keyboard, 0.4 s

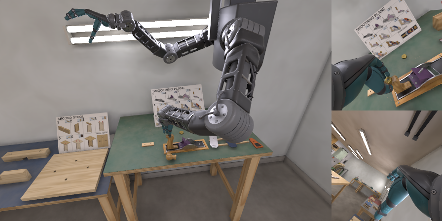R -391 -20 778, -78 57 -27, -54 -82 -19, 96, tips 15 -12 123, 21 106 124, 4 106 125, -13 107 122. L -8 554 737, 2 100 0, 13 -1 -99, 26, tips 15 -26 125, 21 -67 125, 4 -67 125, -12 -67 122. Base. Camera 680, -3 47 88, 100 5 0

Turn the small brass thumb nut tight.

L> f1 k1 q13 x1 thumb 0 -1 0
